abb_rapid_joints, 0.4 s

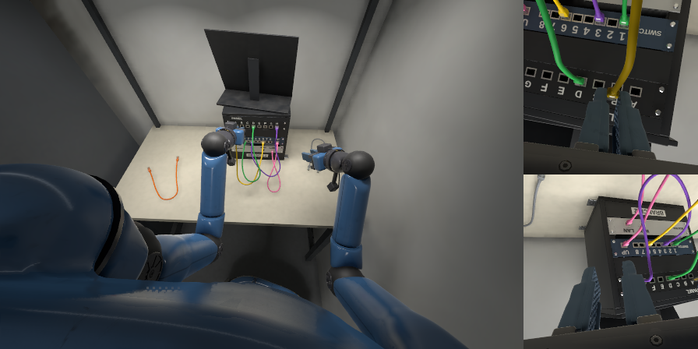R joints -14 19 119 22 -90 -19, 591 1 232, 58 54 -61, -68 73 0, 26. L joints 10 12 126 5 -77 -2, 621 290 245, 87 7 -49, -9 100 -3, 11. Torso joints 665. Base. Camera 100 23 742, 56 19 -81, 32 -95 0
T_ROB_R: MoveAbsJ [-14.4,19.2,118.8,22.0,-89.6,-18.7], vmax, fine, tool0;
T_ROB_R: g_MoveTo 25.8;
T_ROB_L: MoveAbsJ [9.9,12.0,126.1,5.1,-77.3,-1.8], vmax, fine, tool0;
T_ROB_L: g_MoveTo 10.9;
Set_torso [665.2];
Set_base [0.0,0.0,0.0];

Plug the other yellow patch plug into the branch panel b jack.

T_ROB_L: MoveAbsJ [11.8,10.8,120.9,9.8,-66.9,-6.3], vmax, fine, tool0;
T_ROB_L: g_MoveTo 5.7;
Set_base [-0.2,-0.1,0.0];
